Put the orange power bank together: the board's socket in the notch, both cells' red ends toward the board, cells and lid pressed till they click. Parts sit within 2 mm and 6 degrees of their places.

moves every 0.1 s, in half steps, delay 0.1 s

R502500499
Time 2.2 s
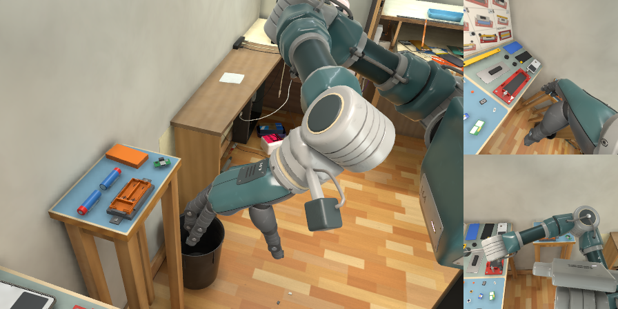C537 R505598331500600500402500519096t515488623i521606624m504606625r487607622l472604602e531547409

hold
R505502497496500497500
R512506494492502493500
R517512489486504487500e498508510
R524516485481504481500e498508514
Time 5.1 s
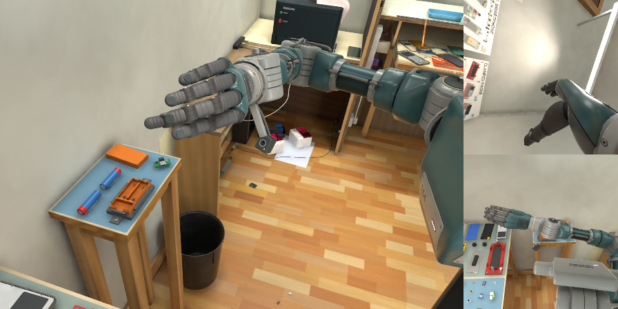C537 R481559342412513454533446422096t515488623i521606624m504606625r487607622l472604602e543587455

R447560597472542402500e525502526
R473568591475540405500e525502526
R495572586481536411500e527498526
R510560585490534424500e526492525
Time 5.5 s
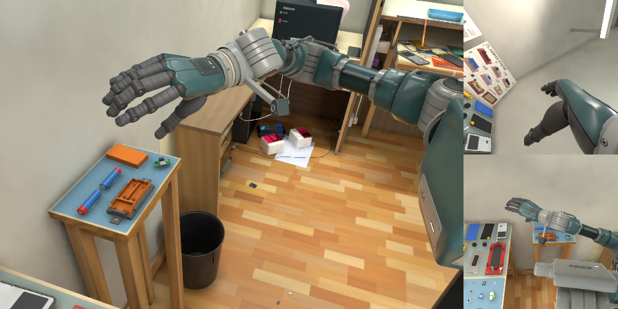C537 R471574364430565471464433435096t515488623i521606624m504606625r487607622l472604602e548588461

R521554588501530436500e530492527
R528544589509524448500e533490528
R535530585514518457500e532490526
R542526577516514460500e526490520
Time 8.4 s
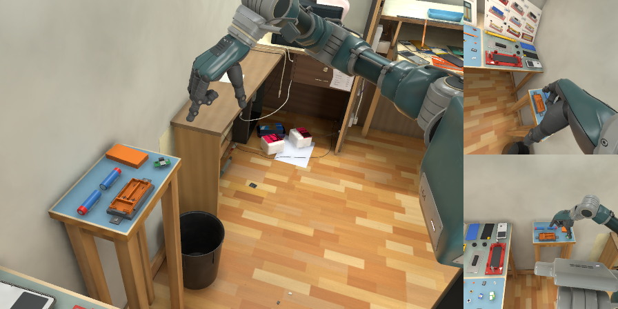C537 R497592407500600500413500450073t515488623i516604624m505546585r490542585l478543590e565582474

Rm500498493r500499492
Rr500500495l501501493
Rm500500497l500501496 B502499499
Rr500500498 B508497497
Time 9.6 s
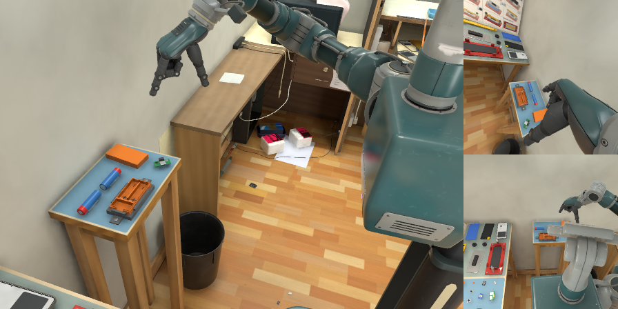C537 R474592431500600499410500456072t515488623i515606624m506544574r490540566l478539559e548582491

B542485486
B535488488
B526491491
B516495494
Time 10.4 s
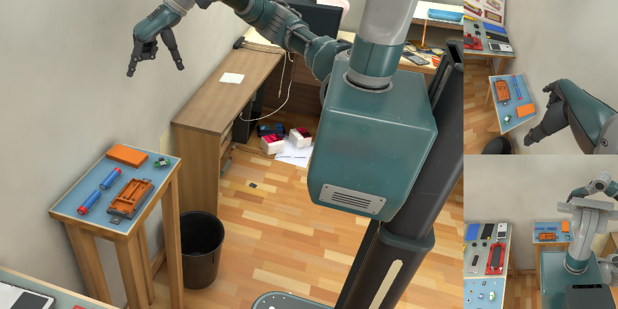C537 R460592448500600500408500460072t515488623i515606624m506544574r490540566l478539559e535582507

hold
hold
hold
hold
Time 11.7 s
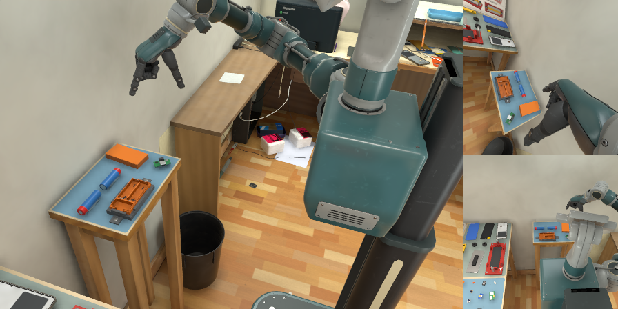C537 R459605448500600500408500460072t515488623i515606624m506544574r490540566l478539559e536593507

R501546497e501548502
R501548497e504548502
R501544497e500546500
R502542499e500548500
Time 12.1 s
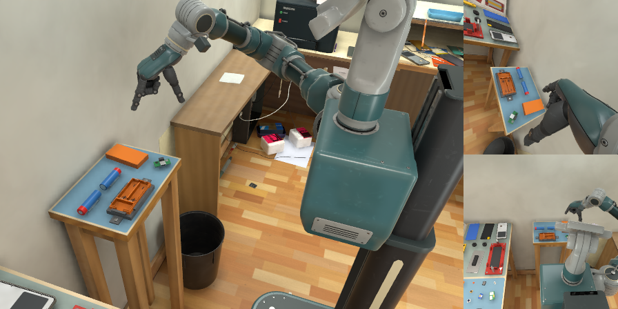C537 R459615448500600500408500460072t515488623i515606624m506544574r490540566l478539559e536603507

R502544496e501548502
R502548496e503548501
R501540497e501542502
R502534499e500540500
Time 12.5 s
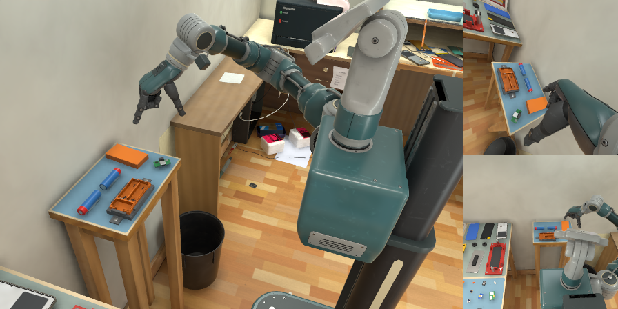C537 R459625448500600500408500460072t515488623i515606624m506544574r490540566l478539559e536613507

R502528499e497538499
R501516497e499526498
hold
hold
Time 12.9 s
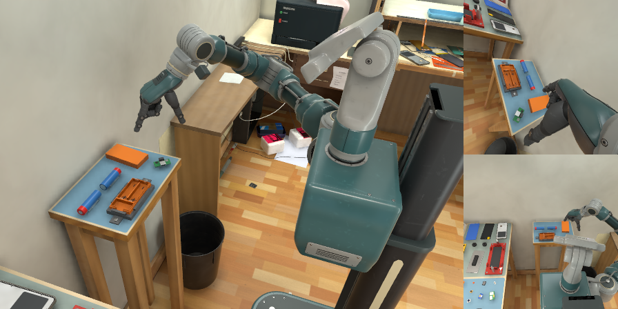C537 R459630448500600499408500460072t515488623i515606624m506544574r490540566l478539559e535620507

hold
hold
hold
R502504496t500505501i500496501
R502508496t500510502i500490502
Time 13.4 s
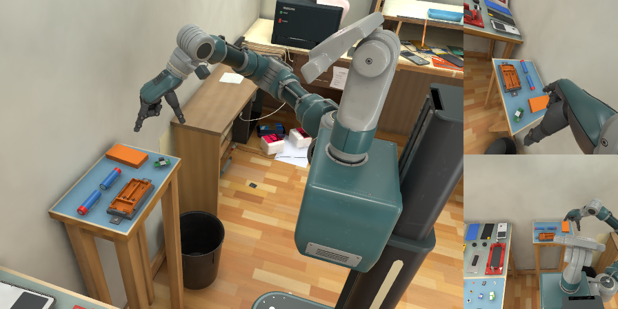C537 R459630448500600500408500460072t515488623i515605624m506544574r490540566l478539559e535620507

R501514497t500511501i500489501
R501518497t500513500i500487500
R501522497t500510500i500489500
R501524497t500511500i500488500
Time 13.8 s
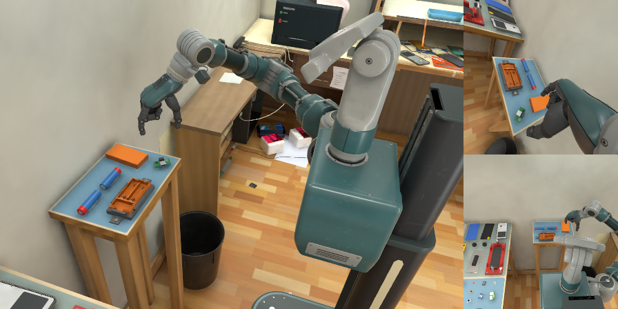C537 R459633448500600500408500460049t515503625i515590625m506544574r490540566l478539559e536621507

R501526497t500512500i500488500
R501524497t500511500i500488500
R501524497t500510500i500488500
R499524496t500509500i500488500
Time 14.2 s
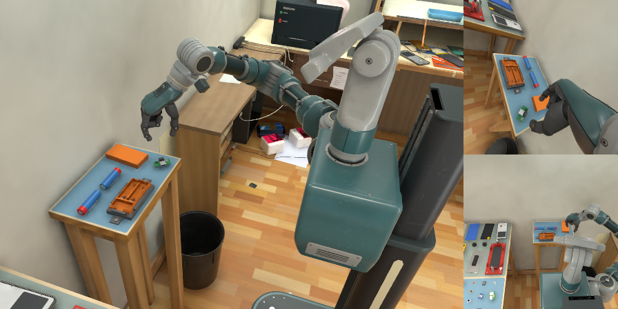C537 R459638448500600500408500460028t515516625i515575625m506544574r490540566l478539559e537624507

R499524496t500509500i500495500
R499524498502502499500t500503500
R500524500t501508498i501490498m500500499r500500499l501500499
R501524497t500502500i500497500m499500500l501500500
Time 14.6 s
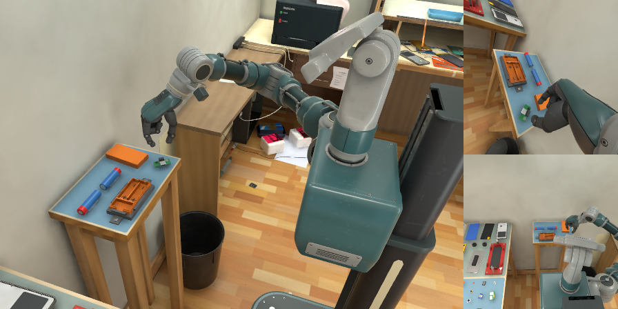C537 R459644448500600500408500461016t515525625i516567626m506544574r490540566l478539559e538626508

R501524497t500505499i500496499m499500500
R501522497t500513497i501490497m500500498r500501498l500501498
R501522497t499500500i499501500m501500500r500501500l500500501
R501522497i499506501r500500501l500500501
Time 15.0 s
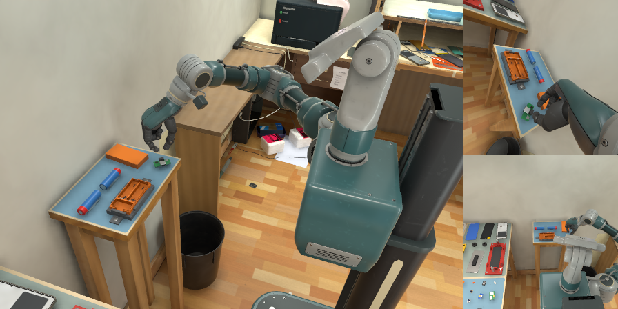C537 R459649448500600500408501461000t516535623i517556623m506544573r490540565l479539558e539628508

R501516497t500494502
R501510497t500498501
hold
hold
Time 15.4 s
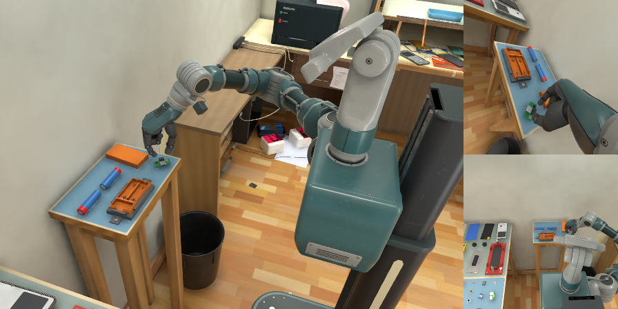C537 R459652448500600500408500461010t515529624i515565625m507544574r490540566l479539560e540630508

hold
R501506497
R499512498
R499518498
R501518497
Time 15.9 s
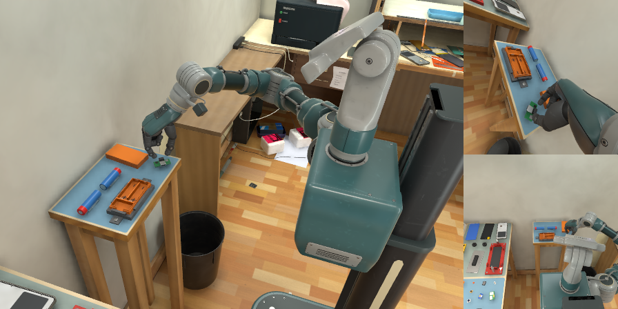C537 R458653448500600500408501461010t515529625i515565625m507544574r490540566l479539560e540631508

R501516497
R501510497
R502504499
hold
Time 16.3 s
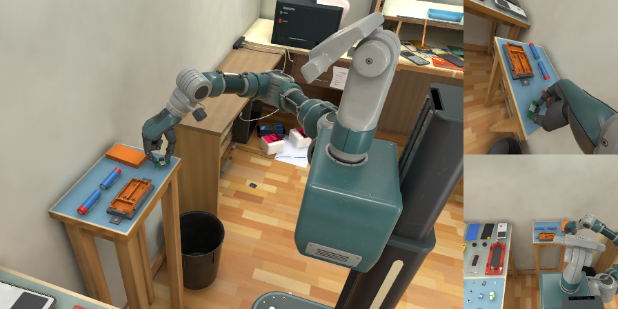C537 R458657448500600500408501461010t515529625i515565625m507544574r490540566l479539560e540632508

hold
hold
Rt500506500i500497501
hold
Rt500506500i500495500
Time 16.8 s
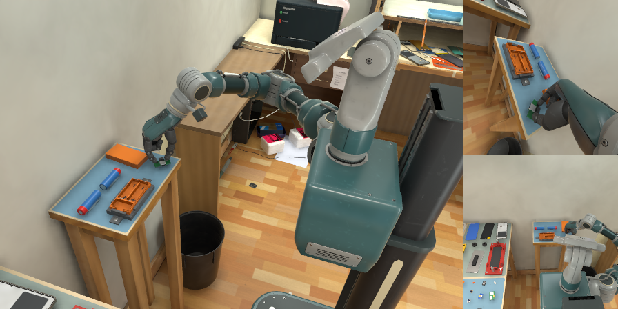C537 R458657448500600500408501461007t515532625i515564626m507544574r490540566l479539560e541632508

Rt500505500i501493500
Rt500502500i500496500
Rt501506498i501493498r500500499l500500499
R501500497t501512495i502489495m500500497r500500497l500500497
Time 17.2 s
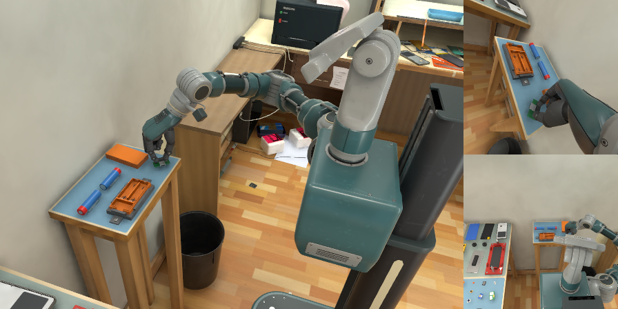C537 R458657448500600500408500461003t515534625i515560627m507544574r490540566l479539560e541632508

Rt502516494i503486494
Rm500500497r500500497l501501497
Ri502486495m500500497r500500497
R501488497m500500497r500500497l501501498
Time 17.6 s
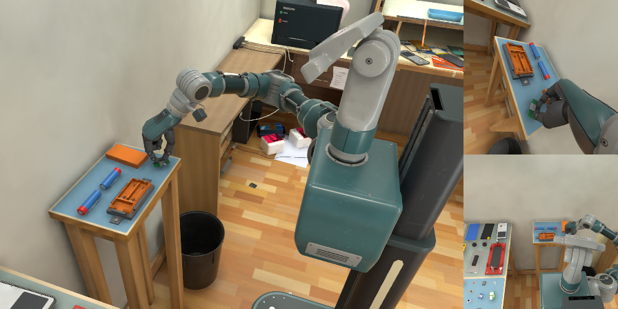C537 R458657448500600500408501461001t515536624i517560625m507544571r490540562l479540556e540632508

R501468497m500500497r500500497l500500498e496482501
R498448489501504502500
R494438477502510503500m500500497r500501497l500500498
R486450451505520504500
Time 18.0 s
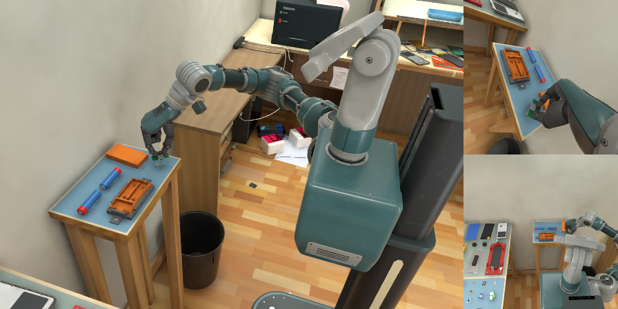C537 R458649447500600501407500463001t515536624i516560625m507544567r491540559l479540554e539629508

R476474425509534506500m500500497l500501498
R468494403512544507500m500500497r499501498
R464498394514548507500
R465498391516548506500
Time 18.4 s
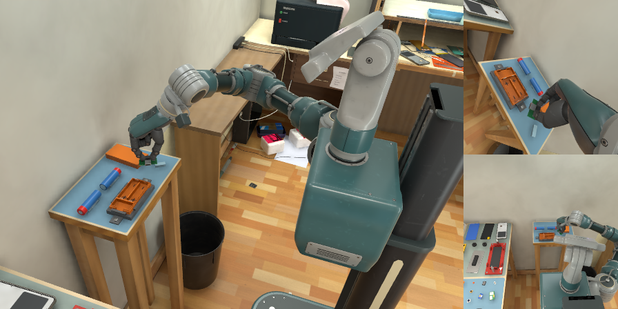C537 R452645431497600507401498488001t515536624i516560625m507544564r490541557l478541552e522624499

R465500391516548506500m500501499r500502499l500501499e386456381
R468506399515546504500e408440381
R471516414512540504500e432436389
R480524439509528503500e458450417
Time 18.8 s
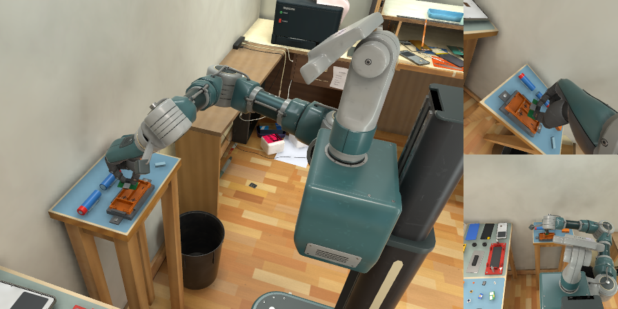C537 R445645409498598519402494521002t515536624i516560625m507545562r490543556l478542551e499615475

R490528468506514501500e481476457
R497520488e493492483
R499510496
hold
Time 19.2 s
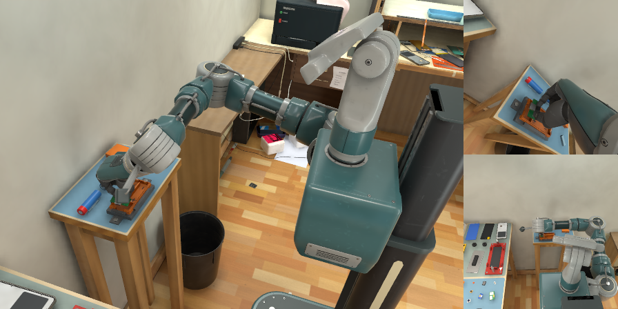C537 R443650403499597523405492530002t515536624i516560625m507545562r490543555l478542551e493608464

hold
R504502499498508501500
R504506499499514503500e498490494
R503508498
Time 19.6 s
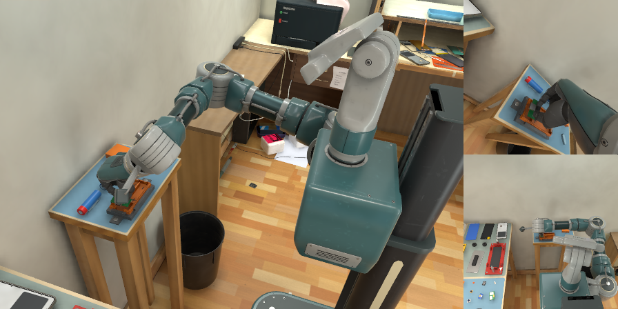C537 R443651403499598522406492534002t515536624i516560625m507545562r490543555l478542551e493608464

R503504498e501482494
R504504495e502480496
R503500493e502480496
R503502493497500499500e502484496
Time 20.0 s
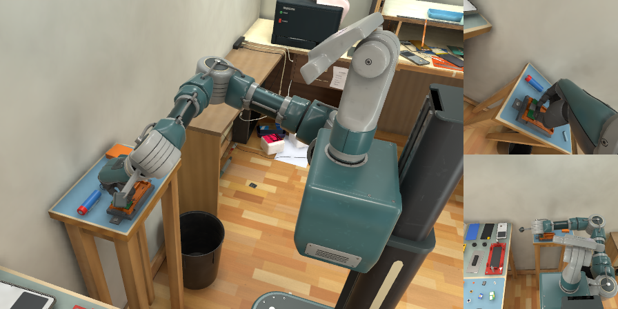C537 R443652403499597522407491536002t515536624i516560625m507545562r490543555l478542551e493605462

R502504496e504488502
R501506502492500498500e507502517
R501508504484500498500
R500510507477500498500
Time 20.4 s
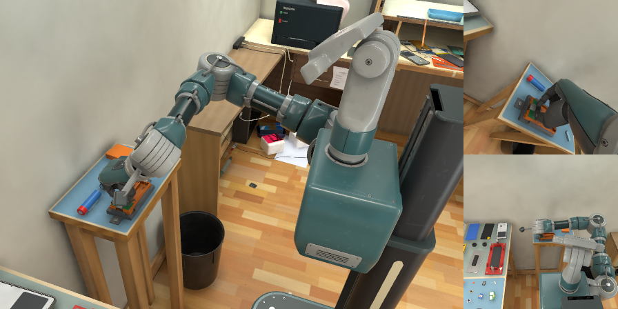C537 R443653403500598517407494536001t515536624i516560625m507545562r490543555l478542551e494602463

R500508507477498498500
R501506504480498499500
R499504503484500501500
R501502502490500500500
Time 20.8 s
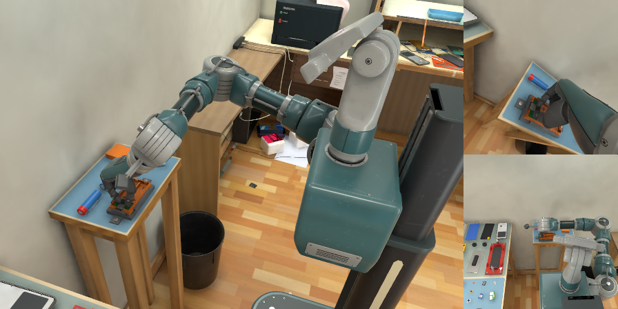C537 R443655404501600502407500536002t515536624i516560625m507545562r490543555l478542551e497607471

R502500499
hold
hold
Rt502511497i502489497
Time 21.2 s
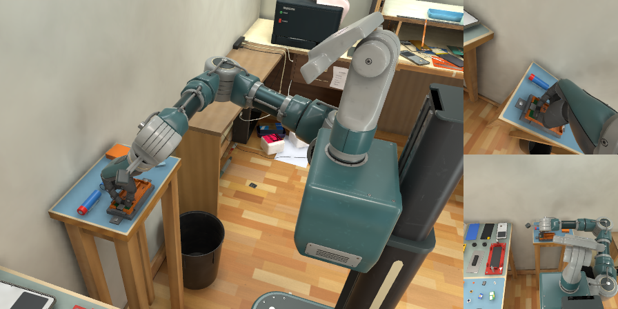C537 R443655404501600499407502536002t515536624i516560625m507545562r490543555l478542551e498609472

Rt501504499i501496499
Rt500499500i500501500
Rt500499500
Rt500498500i500501500
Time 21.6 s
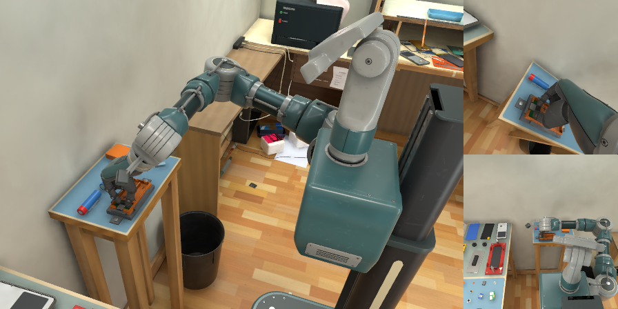C537 R443655404501600499407502536004t515535624i516561626m507545562r490543555l478542551e498609472

Ri500501500
hold
hold
Rt500498500i499500500m500499505r500498504l500498504
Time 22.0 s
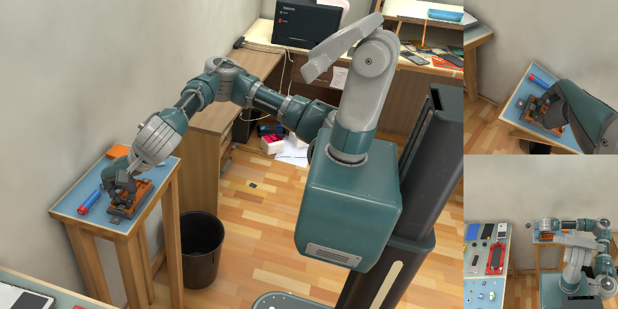C537 R443655404501600499407502536006t515533624i516562626m507545562r490543555l478542551e498609472

R502490499m500499504l500499503
R501480497m499499507r500498507l501498506
R501468497
R502464496m500501504r500499504l500500503
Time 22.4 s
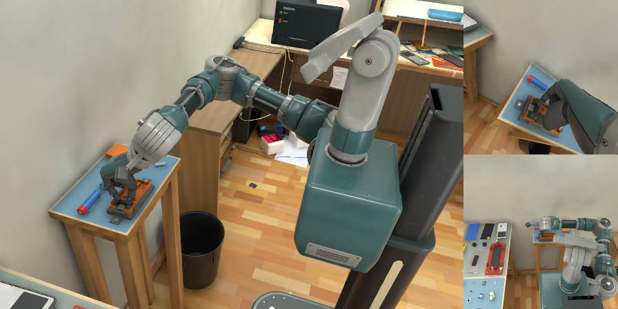C537 R443653404501600499407502536007t515531624i515563626m506543568r490541562l478540556e498608472

R502474499m500501503r500500502l500500502e503480498
R502490499m500500502r500500502e502490499
Rm500500502r500500502
Rm500500502l500500501
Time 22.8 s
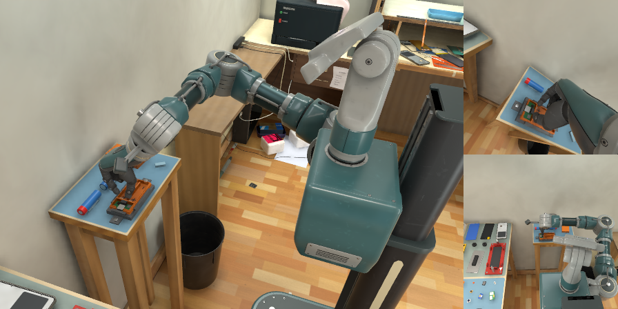C537 R443648404501600499407502536007t515531624i515562626m506544572r490540565l478540558e498604472

R501498497t500498500i500502500
R501486497t500492500i500508500
R500476500500502500500t500487500i500513500
R497480507498514501500t500484500i500516500
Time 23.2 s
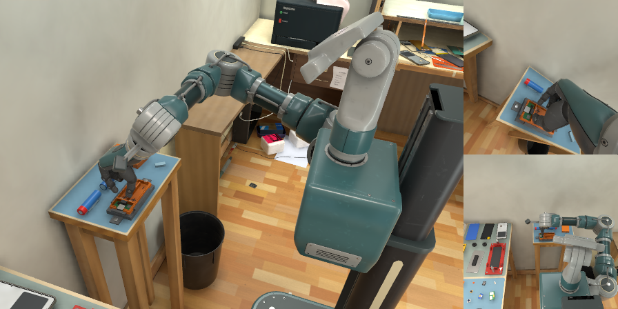C537 R443646404501600499407502536014t515527624i515567626m506544574r490540566l478540559e498604472

R493490514495532503500t500483500i500517500
R486496529491558508500t500482500i500517500e496492491
R479498543489582512500e499464481
R476500550490596517500e503434469
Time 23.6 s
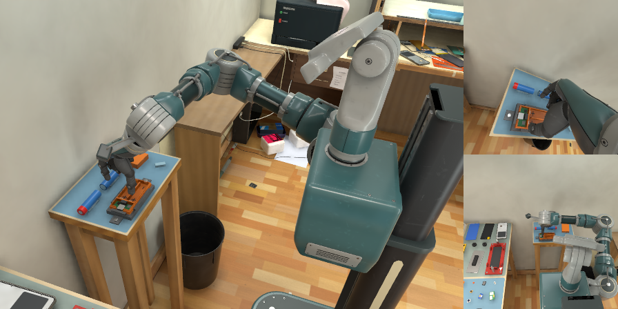C537 R441645408498600495418501557043t515508625i515587626m506544574r490540566l478540559e498602471

R474500554491602518500e499438460
R473498552495604521500e491452448
R474502551499602520500e487466441
R478518542503588519500e479490444
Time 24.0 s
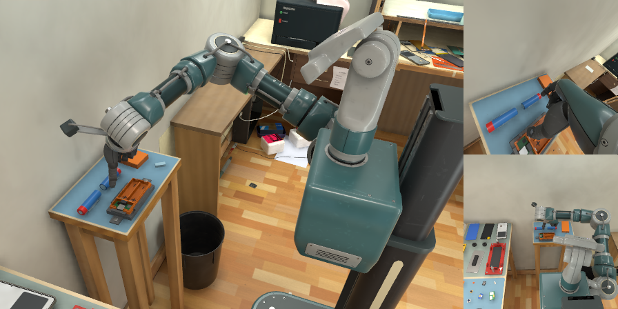C537 R434645421479598497486500599052t515501624i515592626m506544574r490540566l478540559e498591463

R482534534506572515500e478504450
R487538521504546509500e483512464
R496530508501522504500e489514483
R501518502
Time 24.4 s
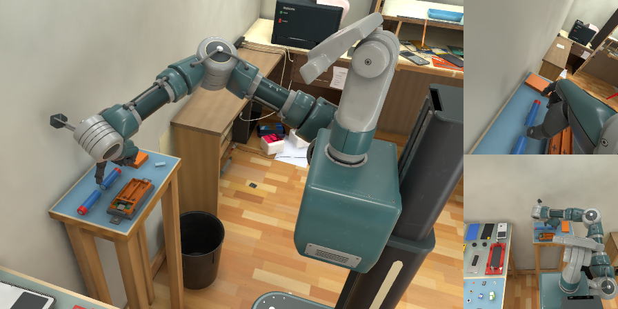C537 R430651428471595511530498595052t515501624i515592626m506544574r490540566l478540559e494590453

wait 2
R501500497
hold
R501504497501500497500
R500510500499500496500
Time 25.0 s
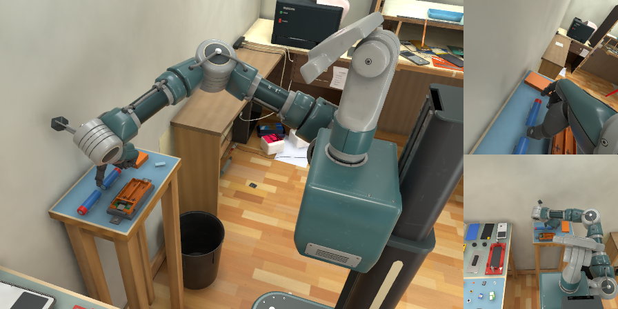C537 R430653428472595511531499595052t515501624i515592626m506544574r490540566l478540559e494591453

R500516500
R500518500
R502514499
R502510499
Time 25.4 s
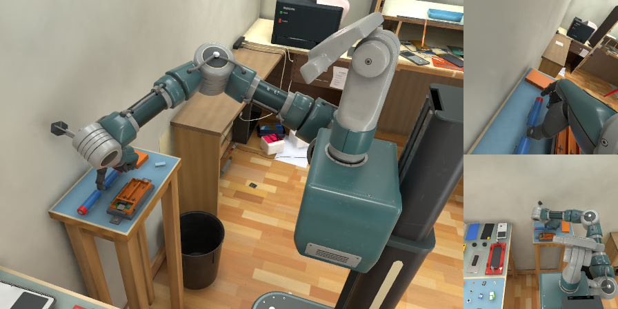C537 R430656428473596510531499595052t515501624i515592626m506544574r490540566l478540559e493593453

hold
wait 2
Rt500505500i500497500
hold
hold
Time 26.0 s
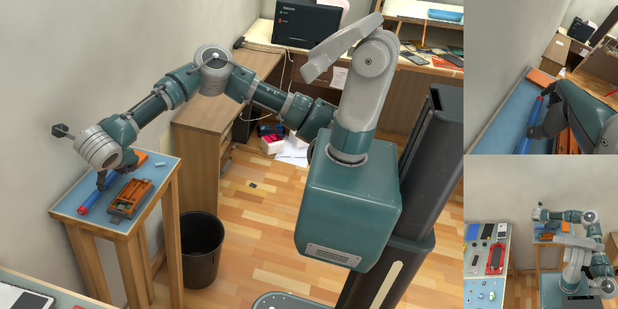C537 R430657428473596510531499595051t515502624i515592626m506544574r490540566l478540559e493594453

Rt500504500i500497500
Rt500504500
Rt500499500
Rt500511500i500490500m500499499r500500499l501500499
Rt501524498i501478499m500500497r500500497l501500498
Rt502535494i502468495m500500497l501500497
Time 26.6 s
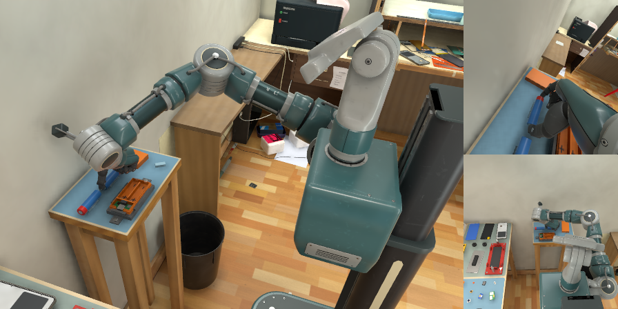C537 R430657428473596510531499595044t515507625i515587626m506544573r490540565l479540559e493594453

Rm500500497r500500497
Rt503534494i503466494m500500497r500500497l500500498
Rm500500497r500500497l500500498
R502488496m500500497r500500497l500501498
